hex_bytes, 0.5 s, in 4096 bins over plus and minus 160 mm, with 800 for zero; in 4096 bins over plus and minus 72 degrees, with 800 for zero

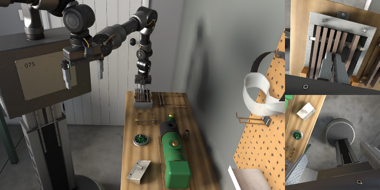R -178 381 682, 0 100 0, -76 0 -65, 110. L 45 816 1336, 0 100 0, 100 0 3, 6. Base. Camera 875, 3 53 84, 100 -6 0

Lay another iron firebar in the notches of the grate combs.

8008008008008008000008078277BB801803800CE1800800800
